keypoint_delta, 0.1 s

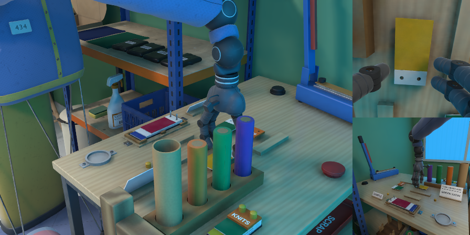R 118 557 957, -1 100 0, -69 0 73, 62, tips 0 -43 177, 15 42 178, -15 41 178. Camera 603, -1 44 90, 100 2 0

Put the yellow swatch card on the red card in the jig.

R499514500503499497498500504t500500500i500500500m500500500
